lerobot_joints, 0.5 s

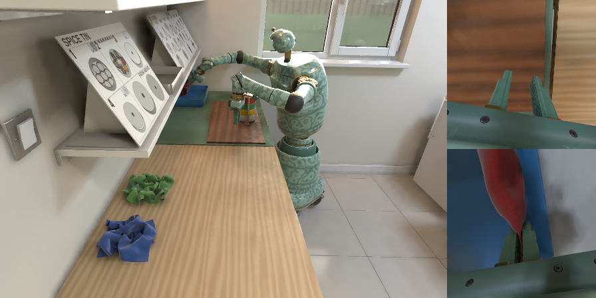R joints 122 59 -106 89 -133 66 -53, 716 -416 113, 65 -15 -74, 71 -21 67, 6. L joints 111 58 -81 106 139 -125 63, 532 296 108, 0 0 -100, 50 87 0, 29. Torso joints 152. Base. Camera 894 1626 676, -19 -86 -47, -98 21 2
{"right_j1.pos": 122.3, "right_j2.pos": 59.2, "right_j3.pos": -106.0, "right_j4.pos": 88.8, "right_j5.pos": -133.2, "right_j6.pos": 66.3, "right_j7.pos": -53.3, "right_grip.pos": 5, "left_j1.pos": 111.0, "left_j2.pos": 57.8, "left_j3.pos": -80.7, "left_j4.pos": 106.2, "left_j5.pos": 138.5, "left_j6.pos": -125.3, "left_j7.pos": 63.2, "left_grip.pos": 26, "t1.pos": 152.4, "forward.pos": 0.0, "left.pos": 0.0, "turn_left.pos": 0.0}

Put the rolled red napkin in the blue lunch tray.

{"right_j1.pos": 119.1, "right_j2.pos": 59.0, "right_j3.pos": -105.7, "right_j4.pos": 84.9, "right_j5.pos": -131.2, "right_j6.pos": 62.4, "right_j7.pos": -54.9, "right_grip.pos": 4, "left_j1.pos": 111.1, "left_j2.pos": 57.8, "left_j3.pos": -80.7, "left_j4.pos": 106.2, "left_j5.pos": 138.6, "left_j6.pos": -125.3, "left_j7.pos": 63.3, "left_grip.pos": 26, "t1.pos": 152.3, "forward.pos": 0.2, "left.pos": 0.0, "turn_left.pos": 0.0}
